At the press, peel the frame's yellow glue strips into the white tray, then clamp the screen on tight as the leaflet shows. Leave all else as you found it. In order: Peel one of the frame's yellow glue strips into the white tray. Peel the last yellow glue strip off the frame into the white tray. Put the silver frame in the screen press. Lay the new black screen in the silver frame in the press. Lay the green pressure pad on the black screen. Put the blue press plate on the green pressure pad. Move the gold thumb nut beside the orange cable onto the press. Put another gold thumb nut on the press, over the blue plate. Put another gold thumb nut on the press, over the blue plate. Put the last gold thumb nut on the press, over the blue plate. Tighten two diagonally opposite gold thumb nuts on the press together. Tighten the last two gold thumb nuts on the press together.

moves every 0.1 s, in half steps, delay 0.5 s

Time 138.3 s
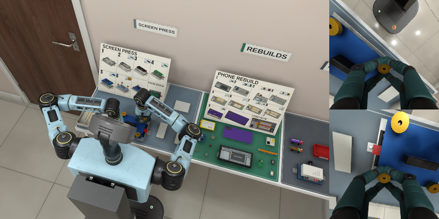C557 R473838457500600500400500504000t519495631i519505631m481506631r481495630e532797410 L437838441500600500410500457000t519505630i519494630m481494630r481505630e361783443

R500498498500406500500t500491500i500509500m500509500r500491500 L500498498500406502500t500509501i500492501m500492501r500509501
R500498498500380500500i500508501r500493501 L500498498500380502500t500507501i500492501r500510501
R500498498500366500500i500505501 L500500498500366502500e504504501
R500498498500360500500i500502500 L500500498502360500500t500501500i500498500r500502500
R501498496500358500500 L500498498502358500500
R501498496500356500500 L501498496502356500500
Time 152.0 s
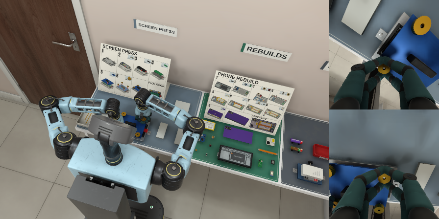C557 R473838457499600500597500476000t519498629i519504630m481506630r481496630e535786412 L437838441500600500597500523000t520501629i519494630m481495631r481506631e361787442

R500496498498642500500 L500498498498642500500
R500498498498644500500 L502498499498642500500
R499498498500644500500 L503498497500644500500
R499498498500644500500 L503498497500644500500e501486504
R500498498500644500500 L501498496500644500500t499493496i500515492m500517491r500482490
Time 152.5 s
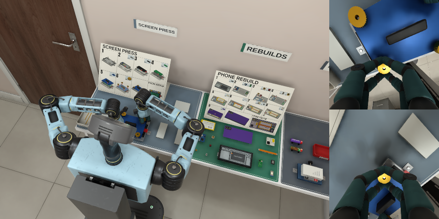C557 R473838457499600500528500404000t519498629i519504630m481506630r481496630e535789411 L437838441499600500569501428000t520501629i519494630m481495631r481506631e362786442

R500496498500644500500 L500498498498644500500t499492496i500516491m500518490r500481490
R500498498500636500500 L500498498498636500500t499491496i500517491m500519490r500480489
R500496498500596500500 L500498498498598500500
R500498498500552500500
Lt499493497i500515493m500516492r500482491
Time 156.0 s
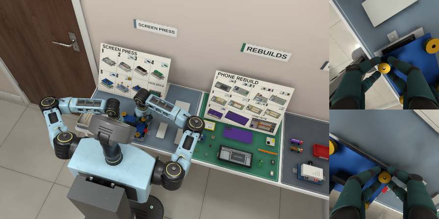C557 R473838457500600500596500529013t518485631i519515631m481514631r481485631e535784412 L437838441500600500571500570013t519515631i519485631m481485631r481515631e361789441

R501500496500364500500 L500500498500364500500
R501500496500402500500 L500500498500404500500e502506499
L500500498500448502500
hold
R500498498500496500500
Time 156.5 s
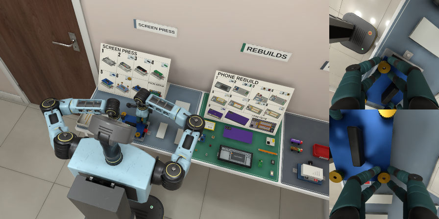C557 R473838457500600500513500599013t518485631i519515631m481514631r481485631e536781412 L438838441500600500466500594013t519515631i519485631m481485631r481515631e362792441

hold
hold
Rt500505500i500496500m500495500r500505500 Lt500495500i500505500m500505500r500495500
R500500498 L501498496500502498500
R500500498500502500500t500505500i500496500m500494500r500505500 Lt500495500m500505500r500495500
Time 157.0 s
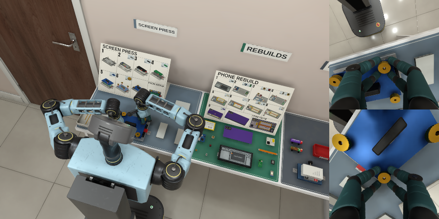C557 R473838457500600500452500588013t518485631i519515631m481514631r481485631e536780412 L437838441500600500417500556013t519515631i519485631m481485631r481515631e362793441

Rt500505500i500496500m500494500r500505500 Lt500494500i500505500m500505500r500495500
R500500498500504500500t500505500i500496500m500494500r500505500 L500500498502504500500t500499500i500505500m500505500r500495500
R500500498500510500500t500505500i500496501m500500499r500506500 L500500498502510500500i500505500m500505500r500495500
R500500498502530500500i500496500 L500500498500530500500t500495497i500505497m500506497r500494497
R500500498502556500500t500502499i500499500m500496499r500503499 L500498498500556500500t500485493i500517490m500518490r500482490
R500500498500590502500t500511494i500485492m500481492r500516492 L500498500500590500500t500480490i500524485m500525484r500474484
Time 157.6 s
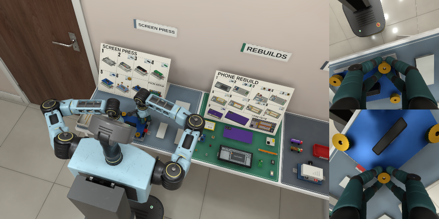C557 R473838457500600500452500588006t518490631i519512631m481510631r481489631e536780412 L438838441500600500417500555005t519510631i519490631m481489631r481511631e362793440

R500500500500616502500t500520488i500473483m500469482r500527482e498514500 L500498498500616500500t500483491r500476485
R500498498500634500500t500525484i500466475m500464474r500535474 L500498498500632500500t499483491i500525485m500524485r500475484
R500498498500640500500r500534474 L500498498500640500500t499482489i500528481m500525483r500474482
R499498498500644500500 L500496498500644500500t499482489i500529479m500527480r500470479e499480506
R499498498500644500500 L500496498502644500500t499481488i500531476m500528478r500469477
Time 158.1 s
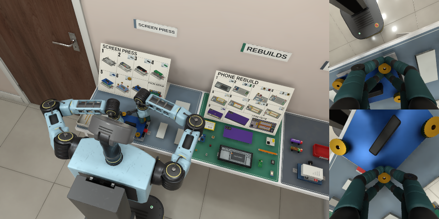C557 R473838457500600500466500594000t518494632i519508632m481509631r481493632e536781412 L438838441500600500426500567000t519507630i519494630m481495630r481507631e362793440

R499498498500644500500 L500498498502644500500
R499498498500644500500 L500498498500644500500t499482489
R499498498500644500500 L500498498500644500500t499488493i500527483m500522485r500475483
R500498498500644500500 L500498498500644500500t499490495i500525485m500520488r500476486
R500498498500644500500i500470477r500530476e497518497 L500498498500644500500r500476485
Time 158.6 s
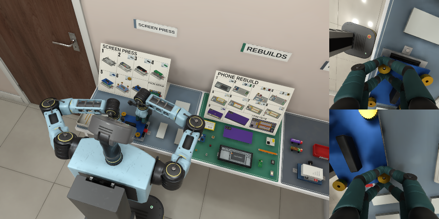C557 R473838457500600500554500584000t519496630i519506630m481505631r481495631e536783412 L437839441500600500509500600000t519501628i519495630m481498629r481505630e362791441

R500498498500644500500r500530477 L500498498500644500500t499488493i500530481m500523485r500472482
R498498500500644500500 L500498498500644500500t499485491i500534477m500525482r500469479
R500498498500644500500t499519488i500473480m500467476r500527480 L500500498500644500500t498485490i500536474m500526480r500465475
R500498498500644500500t499516491i500477485m500471481r500520487 L500500498500644500500m500526480
R500500500500644500500t499518490i500476484m500468479r500519486 L502500500500644500500t499488492i500534477m500523483r500467477
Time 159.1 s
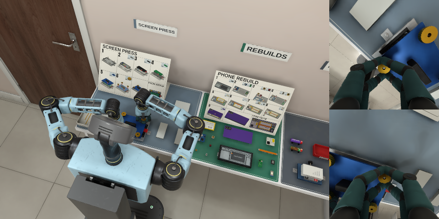C557 R473838457500600500600500496000t519497630i519504630m481505631r481498629e535785412 L437838441500600500590500543000t520499627i519492631m481498629r481507631e361788442

R500500502500644500500t499519489i500476484m500466477r500519486 L502500499500644500500t498487492i500538473m500523482r500463473
R500500502500644500500t499521487i500476483m500463475r500519485 L502502499500644500500t498488492i500539472r500461472
R500500502500644500500t499522487i500474482m500462474r500520485 L500502502500644500500e503486503
R500502502498646500500t499523486i500475482m500461473r500521484 L499502504500644500500i500537473
R501502504498646500500t499524485m500460472r500521484 L499502504500644500500
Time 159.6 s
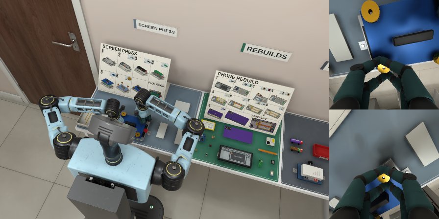C557 R473838456499600500547500412000t520496630i519503629m481509632r481503627e535788411 L437838441500600500583500444000t520496626i519490632m481503626r481509632e361786442

R503504503498644500500t499525484i500474480m500459470r500523482 L501502502500644500500
R502504500500644500500 L502504500500644502500
R502504500500636500500i500476482 L502504500500636500500
R502506500500598500500 L504504501500598500500
R504504499500554500500 L502504499500554500500
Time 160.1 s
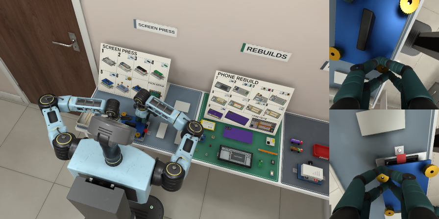C557 R473838456500600500448500414000t519494631i519501628m481511633r481504626e534792411 L437838440500600501494501400000t519496626i519491632m481505625r481511633e361784442

hold
hold
R504504499
hold
Rt499524485i500479485m500462474r500519485 Lt500489493i500535476m500518487r500464476
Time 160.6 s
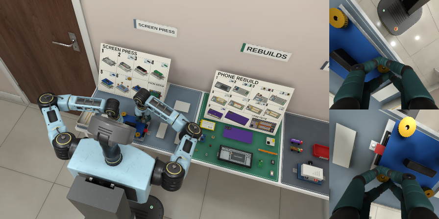C557 R473838457500600500400500494000t519493632i519499626m481511633r481504626e533795410 L437838441500600501414501449000t519497626i519491632m481505625r481511633e361782443

Rt499511493i500493496m500478487r500505496 Lt500501500i500520488m500503497r500479488
Rt499496498i500511503m500499496r500486503 Lt500515504i500500496m500485504r500498496
Rt499490499i500518505m500507498r500479505 Lt499520505i500492498m500478506r500506498
Lr500506499
Ri500514505r500480507 Lt499513503m500478507
Ri500507502r500484505 Lt500504501m500482505
Ri500502500r500495501 Lm500494501
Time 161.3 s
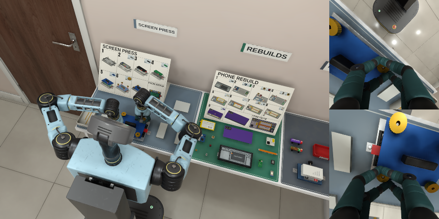C557 R473838457500600500400500504000t519492632i519500626m481511633r481503626e533795410 L437838441500600501410501457000t519498626i519490633m481505625r481512633e361782443

Lm500501500
Rr500502499
R500486498500488500500e496500501 L500486500500488502500
R500460498500468500500e499484506 L500460498500468502500
R501438496500444500500r500501500e509448513 L500438500500446500500
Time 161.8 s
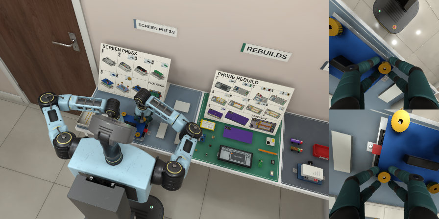C557 R473838457500600500400500504019t518482631i519518631m481517631r481482631e533796410 L438838441500600501410501457019t518518631i519483631m481482631r481517631e361782443

R504430493500426500500e517426515 L498430501500428500500
R507442487500410500500e523430508 L494442507500412500500
R513464481500396500500 L490464514500400500500
R515482473500382500500 L488482522500386500500
R519494468500370500500 L485494527500372500500e485492492
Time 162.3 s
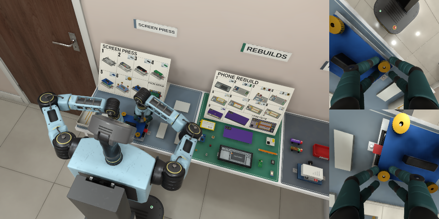C557 R473837457500600500400500500019t518482631i519518631m481517631r481482631e532795410 L437837441500600500411500454020t519518631i519482631m481482631r481518631e361781443

R519496466500362500500 L482496529500364500500
R521498464500358500500 L480498530500358500500
R521498464500356500500 L480498530500358500500
R521498466500354498500 L482498531500358500500
R519498466500354498500 L481498532502358500500
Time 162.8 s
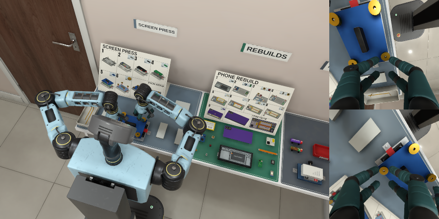C557 R475826454500600500423500436019t518482631i519518631m481518631r481482631e537784411 L436826443500600500459500409020t519518631i519482631m481482631r481518631e360778443

R519498466500354500500 L482498531501356502500
R515498465500354500500 L484498529501356502500e493496496
R508500467500354500500 L493498527500356500500e500494500
R499502471500356500500 L504500524502358500500
R486504474500356500500 L515504522502358500500
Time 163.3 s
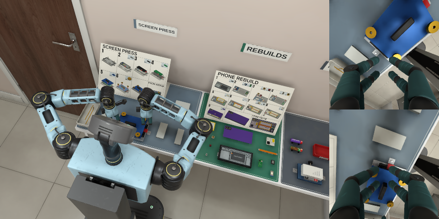C557 R479825448499600500514500401019t518482631i519518631m481518631r481482631e544782408 L432825450501600500556499417020t519518631i519482631m481482631r481518631e356777440

R477506478500356500500 L526506519500358500500
R470506480500354500500 L533506517500356500500
R466506481500354500500 L535506515500356500500
R464506481500354500500 L535506515502356500500e534504519
R464506479502354500500 L535506515502356500500e538500520
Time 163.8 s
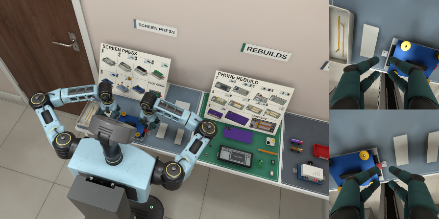C557 R481825441500600500593501464019t518482631i519518631m481518631r481482631e548781405 L429825457500600500600500507020t519518631i519482631m481482631r481518631e355777440

R466506479502356500500 L537508516502356500500
R466508479500358500500 L535506515500360500500
R468506481500364500500 L535506515500366498500
R471510484500374500500 L530510512500378498500
R477514486500392502500 L523516508500396500500
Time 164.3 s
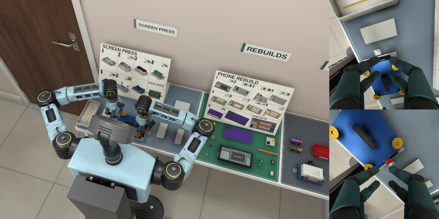C557 R475827437500600500577500564019t518482631i519518631m481518631r481482631e545780407 L436827461500600500545500589020t519518631i519482631m481482631r481518631e362778443

R486524490500408502500 L514524503500410500500
R493534494500420500500 L508534500502422500500
R499540498500430500500 L504538499502430500500
R499538498500440500500 L502538499500440500500
R500530498500456500500 L500528498500456500500
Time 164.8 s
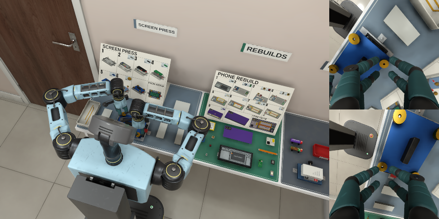C557 R468829433500600500487500599019t518482631i519518631m481518631r481482631e540780410 L443828465500600500449500586020t519518631i519482631m481482631r481518631e369779447

R500516498500474500500
L499506498
hold
R501500496
hold
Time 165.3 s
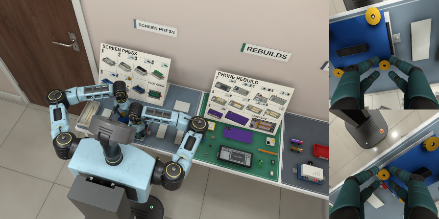C557 R466835432500600500434500575019t518482631i519518631m481518631r481482631e539783411 L445835465500600500410500544020t519518631i519482631m481482631r481518631e371783447

Rt500504500i500496500m500495500r500505500 Lt500494500i500504501m500506500r500495500
hold
Rt500504500 L502500499t500494500i500504500r500495500
R500500498502502500500t500504500i500496500m500495500r500505500 Lt500494500i500506500m500506500r500495500
Rt500504500i500496500m500495500r500505500 Lt500494500i500506500m500506500r500495500
Rt500504500i500496500m500495500 L500498498500502498500t500494500m500506500r500495500
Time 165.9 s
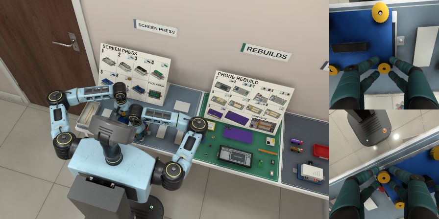C557 R466838432500600500426500567019t518482631i519518631m481518631r481482631e539783410 L445837465500600500406500535020t519518631i519482631m481482631r481518631e371784447

R500498498500502500500t500504500i500496500m500495500r500505500 Lt500500499i500505500m500506500r500495500
R500498498500504500500t500504500i500496500m500495500r500505500 L500498498500504500500i500506500r500495500
Rt501500500i500496500m500500499r500505500 Lt500494498i500505498m500506497r500496498
Ri500496501m500501500 Lt500489496i500511494m500512493r500490494
R500500498500506500500t500501500i500499500m500497499r500502499 L500500498502506500500t500487496i500513493m500514492r500487493
